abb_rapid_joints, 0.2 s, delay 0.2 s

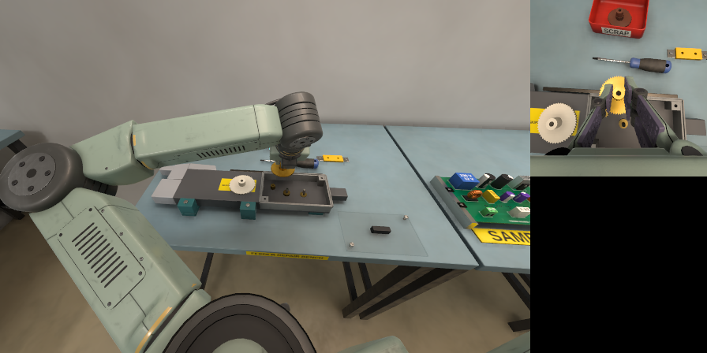R joints -41 104 66 135 98 90 -79, 624 -199 99, 55 -17 -82, -30 -95 0, 18. Torso joints 586. Base. Head -17 45. Camera 234 -24 458, 68 -21 -71, -29 -96 0
MoveAbsJ [-40.8,104.4,66.4,134.6,98.0,89.5,-78.8], vmax, fine, tool0;
g_MoveTo 17.9;
Set_torso [585.7];
Set_base [0.0,0.0,0.0];
Set_head [-17.0,45.0];

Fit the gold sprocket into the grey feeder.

MoveAbsJ [-33.7,107.7,65.3,141.4,94.8,91.0,-90.5], vmax, fine, tool0;
g_MoveTo 0.4;
Set_base [0.1,-0.1,0.0];
